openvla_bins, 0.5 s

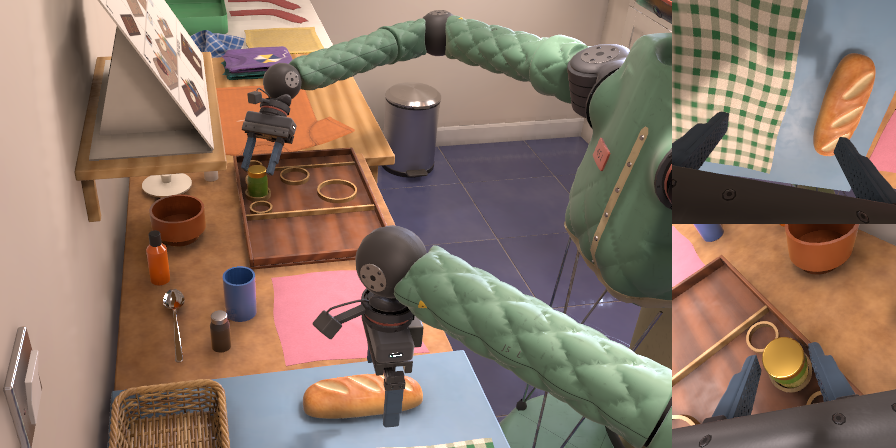R -175 -128 1712, -25 95 -19, -94 -19 26, 51. L 64 220 1040, -2 84 55, -14 -55 83, 110. Base. Camera 915, 2 -84 -55

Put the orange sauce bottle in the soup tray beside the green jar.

115 136 97 127 142 137 118 128 128 128 128 128 128 255 128 128 128
